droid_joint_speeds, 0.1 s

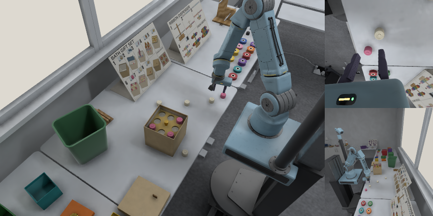R joints 31 34 13 140 -49 12 98, 373 -113 105, 0 0 -100, 96 26 1, 45. Torso joints 584. Base. Camera 101 884 1093, 34 -55 -76, -85 -53 1

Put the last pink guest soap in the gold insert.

[0.38, 0.20, -0.22, -0.12, -0.01, -0.08, -0.19, 0.37, 0.000, 0.000, 0.000, 0.00]
